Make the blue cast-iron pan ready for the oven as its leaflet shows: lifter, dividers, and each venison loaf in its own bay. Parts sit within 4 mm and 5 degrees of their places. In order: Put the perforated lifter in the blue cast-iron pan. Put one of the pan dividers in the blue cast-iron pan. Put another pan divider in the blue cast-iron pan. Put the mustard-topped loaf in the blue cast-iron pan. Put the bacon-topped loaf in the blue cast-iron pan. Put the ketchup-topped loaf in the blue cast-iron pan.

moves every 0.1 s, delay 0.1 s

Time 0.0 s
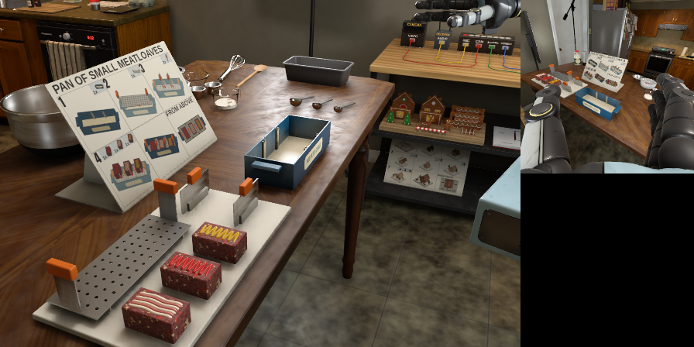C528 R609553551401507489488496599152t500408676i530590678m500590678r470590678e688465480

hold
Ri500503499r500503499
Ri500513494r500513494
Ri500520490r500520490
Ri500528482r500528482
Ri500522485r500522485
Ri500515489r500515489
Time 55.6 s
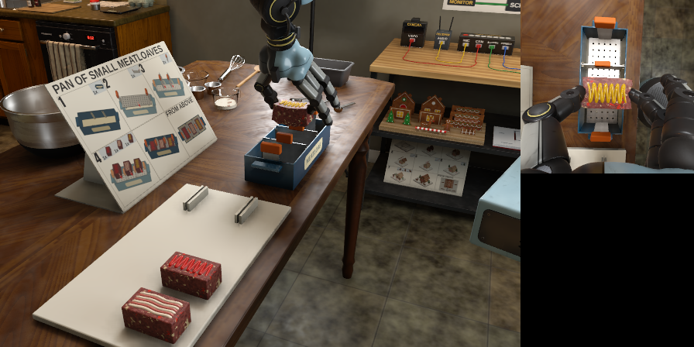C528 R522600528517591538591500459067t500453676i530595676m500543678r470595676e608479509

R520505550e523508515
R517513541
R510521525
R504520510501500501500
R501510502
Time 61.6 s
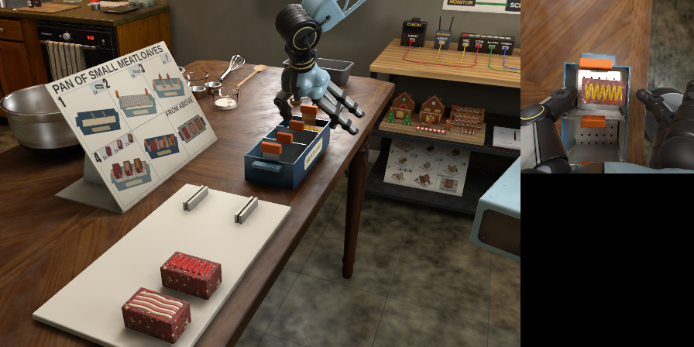C528 R534619550517591539591500460100t500437675i530625657m500561678r470624657e615488520

R508500496
R517501493
R522501492
R521501493
R520501493
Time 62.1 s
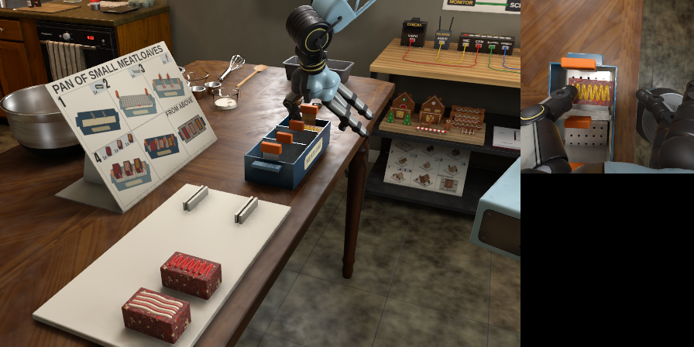C528 R541620547517591539591500460101t500437675i530625657m500561678r470624657e618485518

R519502493e511495498
R512506495e506501503
R504511499
R500511500
R499507500
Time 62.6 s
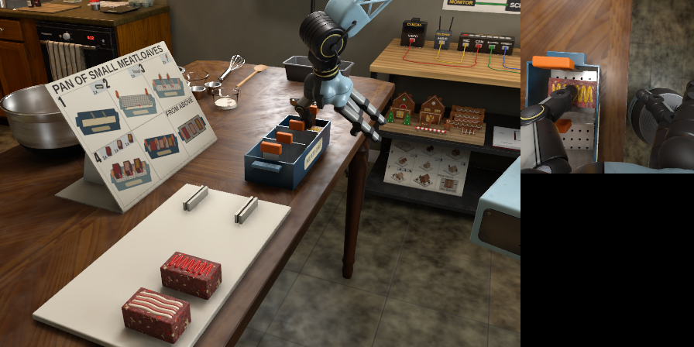C528 R547623545517591539591500460100t500437675i530625657m500561678r470624657e623484518

R498504500t500500501
R495503501
R494502502t500499501
R494501502
R493501502
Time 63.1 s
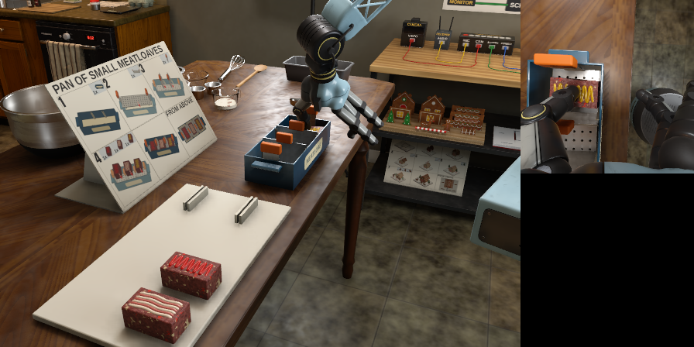C528 R546624545516591539591501459097t500440676i530625657m500561678r470624657e621485519

R493502502t500495500
R493502502
R494502502t500494500
R498501500t500494500
R503500499t500493500
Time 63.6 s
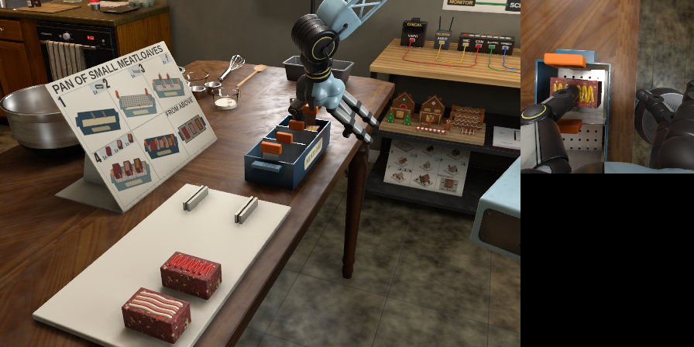C528 R543624546516591539591501459098t500440676i530625657m500561678r470624657e619486519

R504498499
R501496500
R499492500t500495499
R499489500t500496499
R500492500
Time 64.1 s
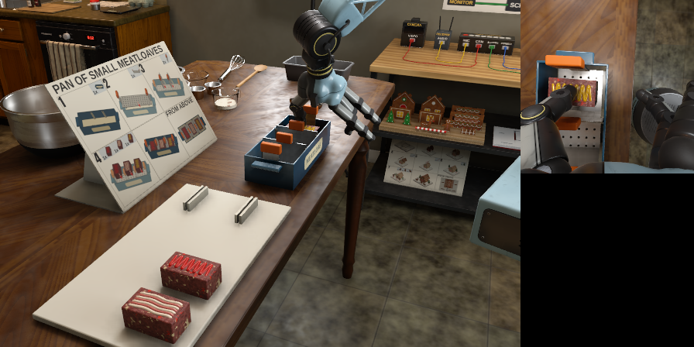C528 R544621545517591539591501460103t500435676i530625657m500561678r470624657e620484518

R500497500t500502500
Rt500504500
hold
R500497500t500500501m500502500
R500485500t500499500
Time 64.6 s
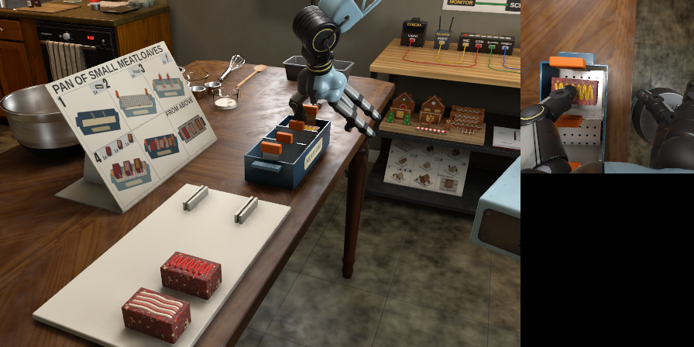C528 R544619545517591539591500460102t500436676i530625657m500561678r470624657e621483517

R500472499e510487489
R496463491
R491464481
R484476468500500499500
R479490457
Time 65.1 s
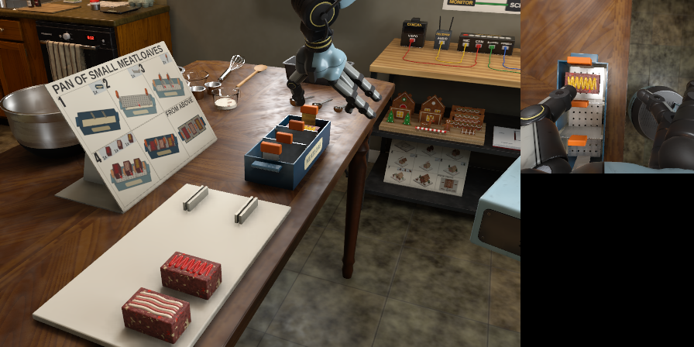C528 R541604540517591539591500460104t500435676i530625657m500563678r470624657e624476510

R476498453e474500493
R476499452
R476500452
R476501452
R476501452
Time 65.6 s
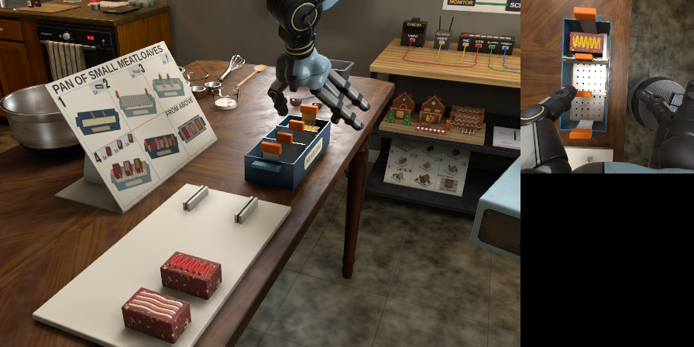C528 R528603515517590539591500459104t500435676i530625657m500563678r470624657e611474504

R477500453e471506492
R477500452e470507493
R477500453e469507490
R476499453e468507488
R477500452
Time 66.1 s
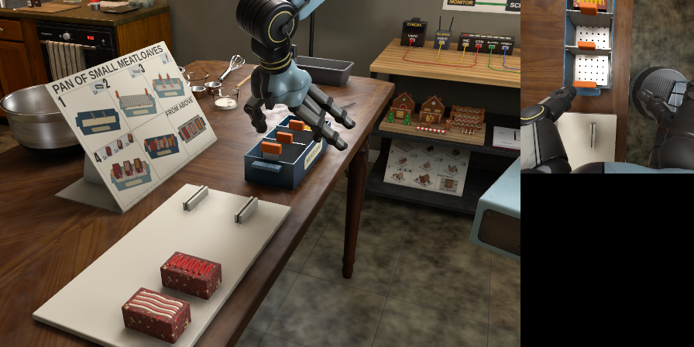C528 R515603489517590539591500459104t500435676i530625657m500563678r470624657e594476499

R477500452
R477500452
R477500452
R477500453e466513484
R477500453
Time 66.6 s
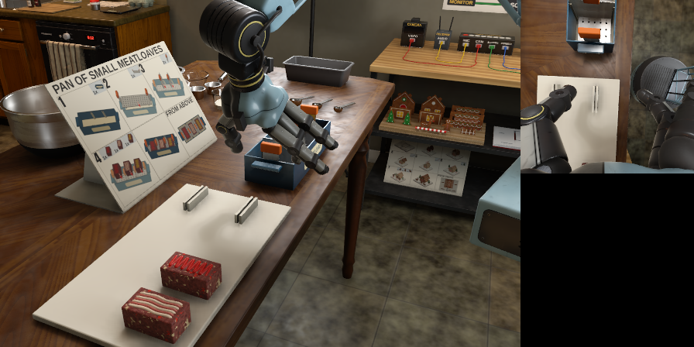C528 R502603463517590539591500459104t500435676i530625657m500563678r470624657e576480490

R477501453
R477501452500499500500
R477502453
R477504453e468518475
R477505453
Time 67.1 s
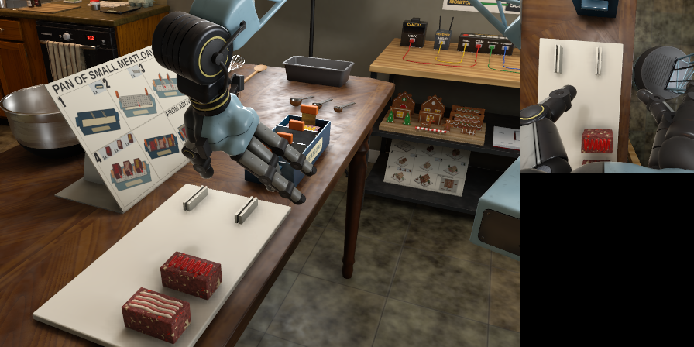C528 R489603438518590539591500460104t500435676i530625657m500563678r470624657e558488478

R477507453
R478508453
R478510454500499500500
R477511454
R477513454e473526467
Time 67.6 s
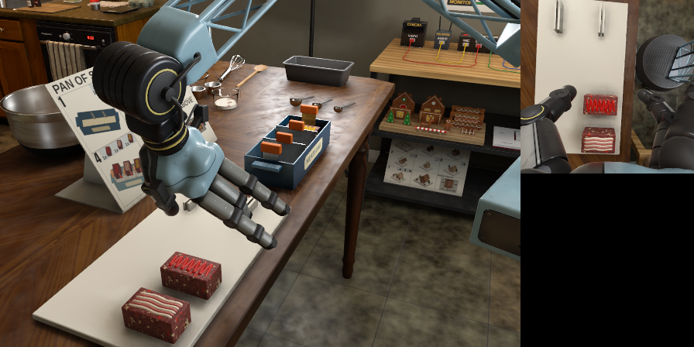C528 R476608413518590539592499460104t500435676i530625657m500563678r470624657e541498462

R478514454
R479515455
R480515456
R483514463
R486511473
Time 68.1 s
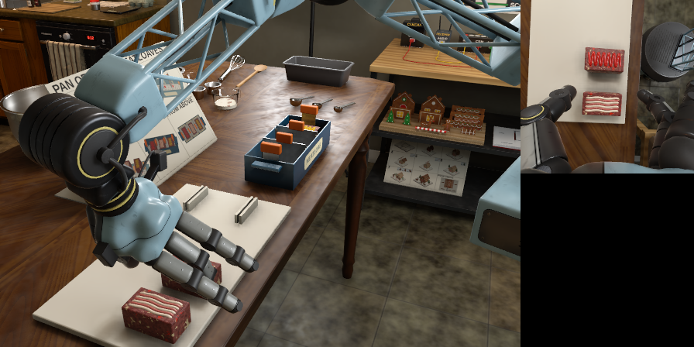C528 R464615389518590539592499460104t500435676i530625657m500563678r470624657e527513442

R493505486
hold
hold
R500499501
R499501500
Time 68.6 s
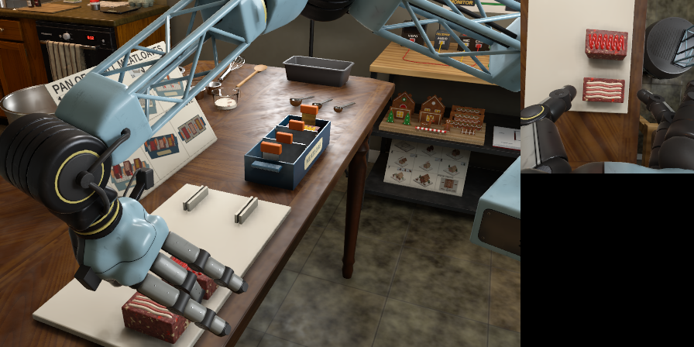C528 R461617384517590539592500460104t500435676i530625657m500563678r470624657e525517435

R498507503500501500500
R498513505499502501500
R498516504
R499516502
R500516501
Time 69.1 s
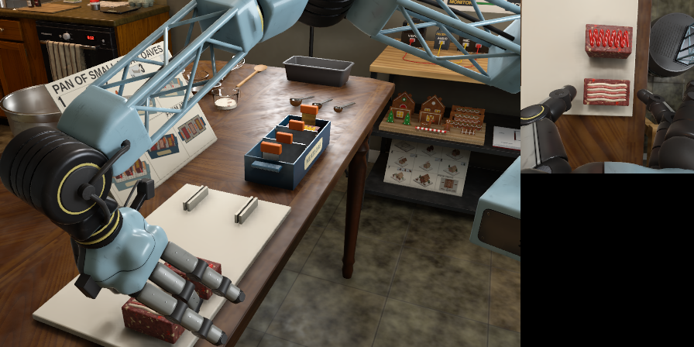C528 R460623385517591538591500459104t500435676i530625657m500563678r470624657e524519436

R500514501
R501508501500500500500
hold
hold
R500499500
hold
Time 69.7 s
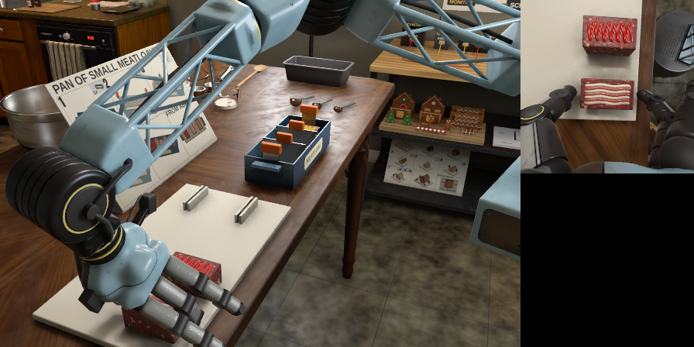C528 R460628385517591538591500459104t500435676i530625657m500563678r470624657e523522436

hold
Rt500505500m500497500
Rt500506500m500496500
Rm500496500
Rm500496500
Rm500495500
hold
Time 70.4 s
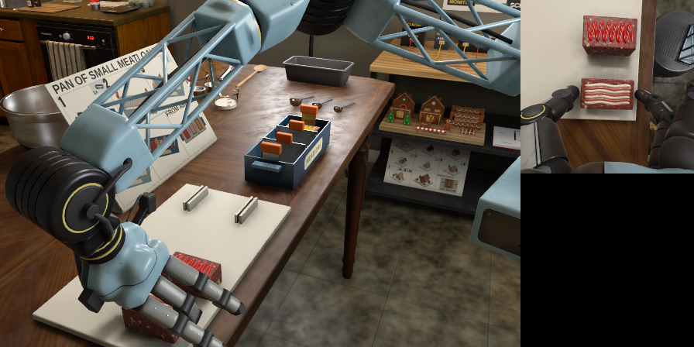C528 R460628385517591538591500459095t500440676i530625657m500558678r470624657e523522436

Rt500502500m500495500
Rt500503500m500495500
Rt500503500m500495500
Rt500504500m500495500
Rm500495500
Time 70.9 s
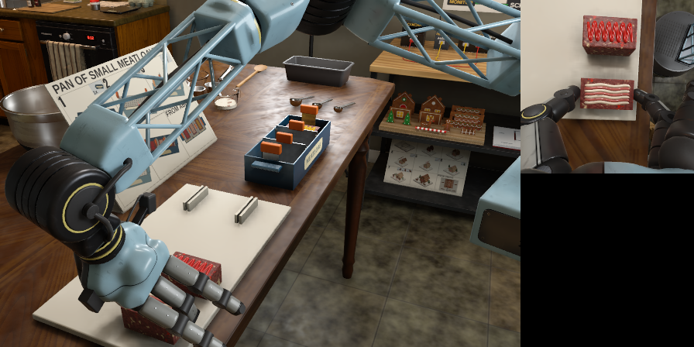C528 R460628385517591538591500459085t500443676i530625657m500552678r470624657e523522436

Rt500505500m500495500
Rt500505500m500495500
Rt500505500
Rt500505500
Rt500505500m500495499
Rt500505500
Rt500505500m500495500
Rt500505500m500495500
Rm500499500
Rt500501500m500497500
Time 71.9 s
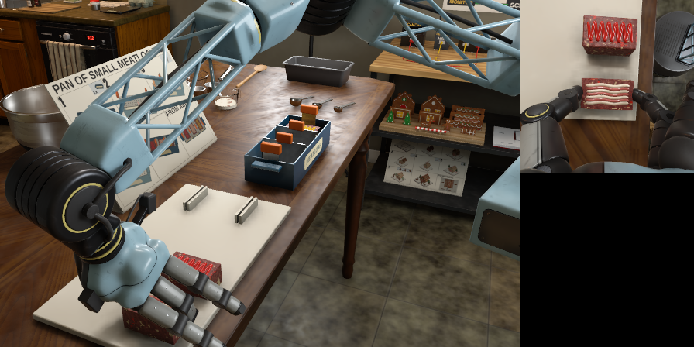C528 R460628385517591538591500459077t500449676i530625657m500549678r470624657e523522436

Rt500504499i500496503m500492499r500496503
Rt500506500i500493506m500489499r500493506
Ri500493506r500493506
R500492500t500507500i500492506m500490499r500492506
R500478500t500507499i500492506m500490499r500492506
R501462500t500507499i500492506r500492506
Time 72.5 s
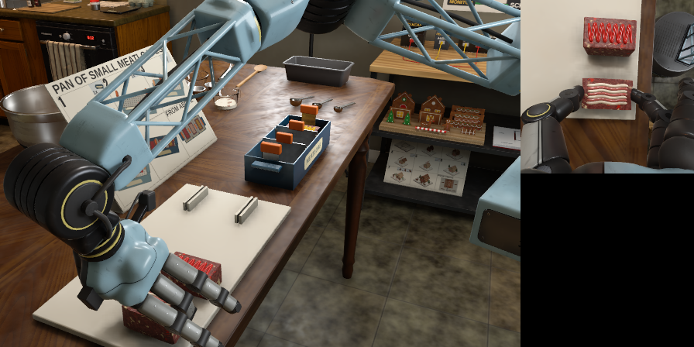C528 R460626385517591538591500459071t500451676i530615664m500546678r470615665e523522436

R501451501t500507499i500492505r500492505
R503450508i500492505m500490499r500492505e512476508
R508456519t500507500i500492505r500492505
R513469533i500492504r500492505
R517484543
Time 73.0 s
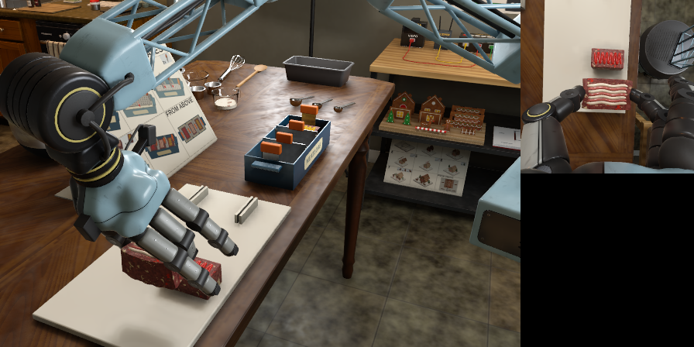C528 R462602390517591538591500459068t500453676i530604672m500544678r470604672e529509440

R519495548t500507499i500496502m500490499r500497501
R520499550i500495502
R520499549t500507499r500499500
R520499549r500497501e522486537
R520499549t500507499r500496502
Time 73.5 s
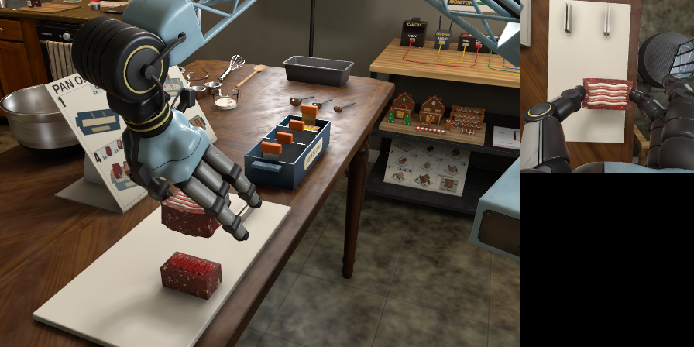C528 R473600416517591538591500459066t500454676i530595676m500544678r470599675e541497459

R520499550
R520499549
R519499549r500499500
R520499549e528489529
R520499549
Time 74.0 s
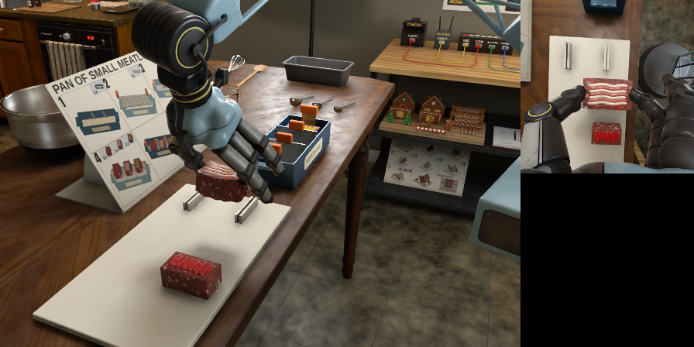C528 R484600442517591538591500459066t500454676i530595676m500544678r470595676e555489477

R520499549
R520499549
R520499549
R520499550e531492522
R520499549e531493522
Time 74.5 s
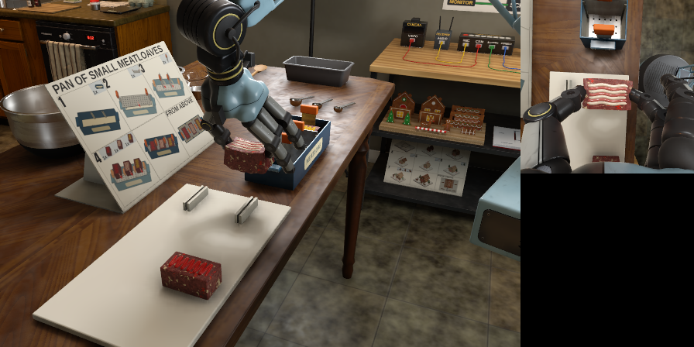C528 R496600469517591538591500459066t500454676i530595676m500544678r470595676e571483490

R520500549e530493519
R520499549e530493517
R520499549e530494516
R520499549e530495515
R520500549
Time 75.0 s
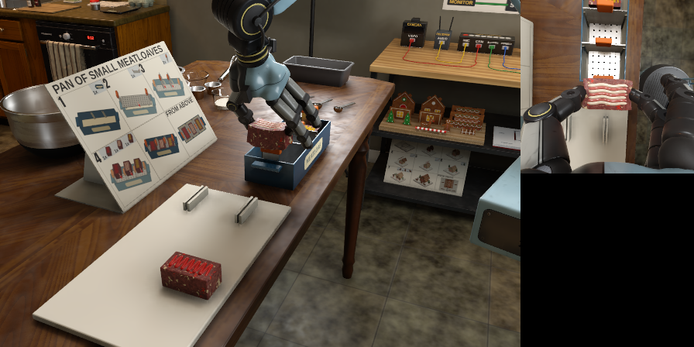C528 R507600495518591538591499459066t500454676i530595676m500544678r470595676e588480500

R519500549500500501500
R520499549
R520501548
R519506547e522504514
R515514538e514509515
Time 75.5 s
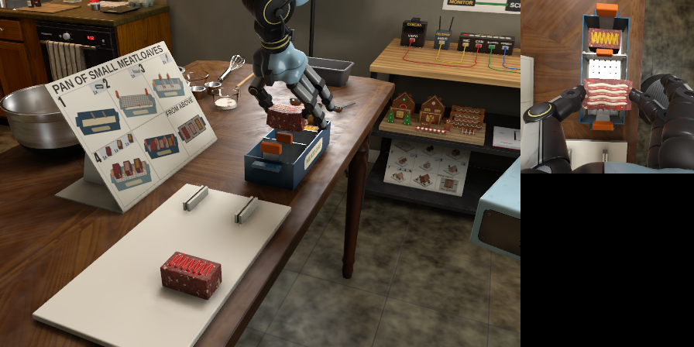C528 R518601521517591538591500459066t500454676i530595676m500544678r470595676e603478506

R509522523e503512513
R503520508501500500500e496510508
R500510501
hold
hold
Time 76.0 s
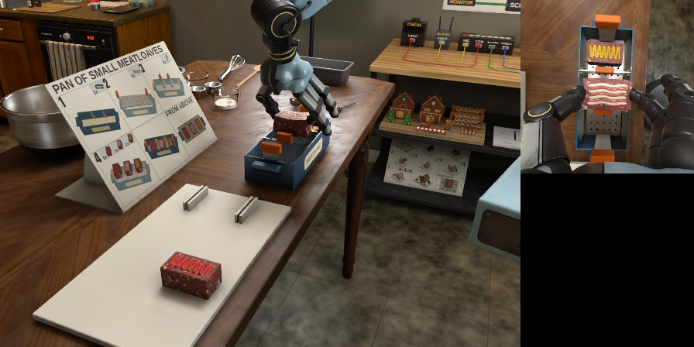C528 R521609530517591538591500459066t500454676i530595676m500544678r470595676e606483512

hold
hold
hold
hold
hold
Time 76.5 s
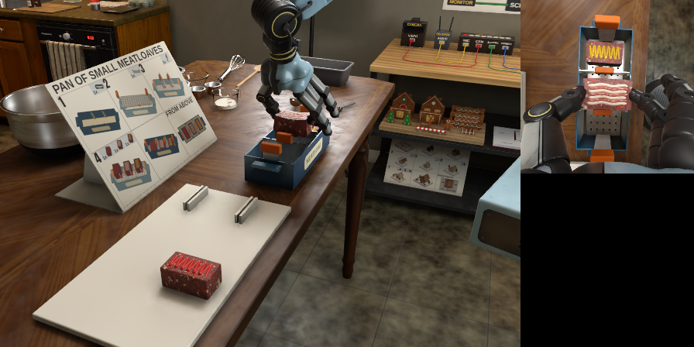C528 R521609530517591538591500459066t500454676i530595676m500544678r470595676e606483512

hold
R499508501498500495500
R497517502496500491500
R496521502496499489500
R498518501496499490500
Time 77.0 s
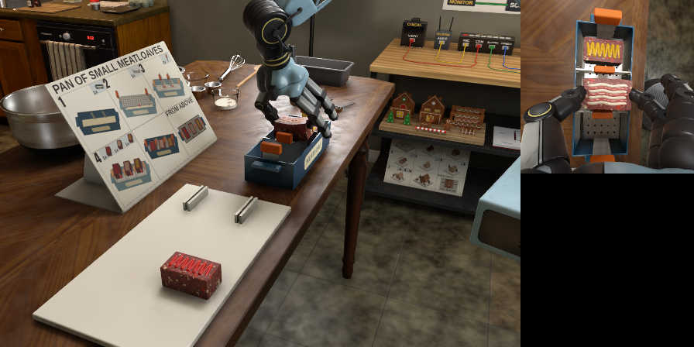C528 R521614531525591535591491459066t500454676i530595676m500544678r470595676e602487514

R501514500496500491500
R503511499497500492500
R505509498497500493500
R505505496497500493500
R503503498m500490498
